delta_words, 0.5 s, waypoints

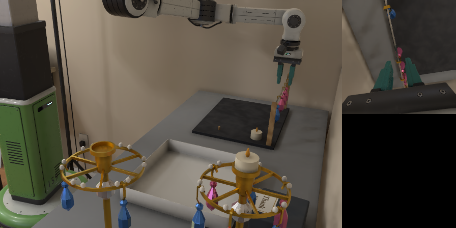R 435 386 1248, 0 100 0, -91 0 42, 30. Base. Camera 1367, 1 39 92, 100 -1 0

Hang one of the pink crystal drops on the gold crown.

R right 2 down 17 away 1 tipaway 0 B500500500
